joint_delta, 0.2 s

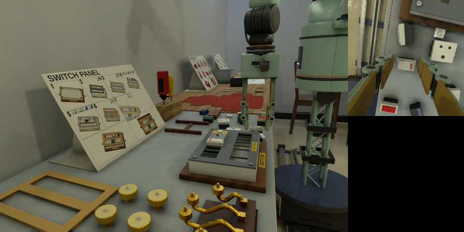R joints -67 63 106 0 11 -27, 318 671 50, 0 0 -100, 100 8 0, 57. Torso joints 345. Base. Camera 284 1505 304, 38 -89 -26, -92 -38 -5

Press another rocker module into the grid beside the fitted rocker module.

R500501500500498500478 B500500500
